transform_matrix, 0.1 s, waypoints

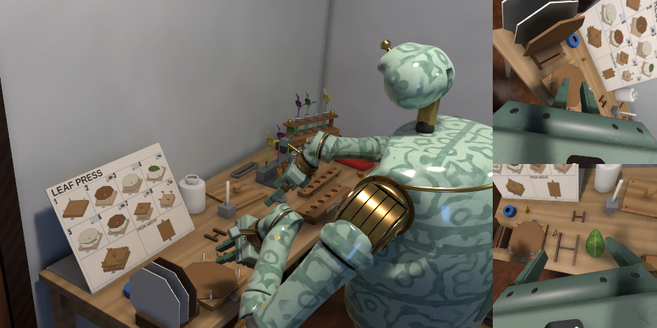R 482 -145 1020, 59 21 -78, 34 -94 0, 110. L 438 160 985, 75 9 -66, 54 -66 52, 22. Base. Camera -243 1082 1759, 51 -75 -42, -82 -57 4
right matrix: 0.730 0.342 0.592 0.482 0.267 -0.940 0.213 -0.145 0.629 0.002 -0.777 1.020; gripper: 0.110
left matrix: 0.386 0.540 0.748 0.438 0.743 -0.663 0.095 0.160 0.547 0.519 -0.657 0.985; gripper: 0.022
base: 0.000 0.000 0.000

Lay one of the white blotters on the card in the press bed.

right matrix: 0.731 0.338 0.592 0.481 0.263 -0.941 0.212 -0.145 0.629 0.001 -0.777 1.020
left matrix: 0.503 0.494 0.709 0.444 0.656 -0.752 0.059 0.173 0.563 0.435 -0.703 1.000
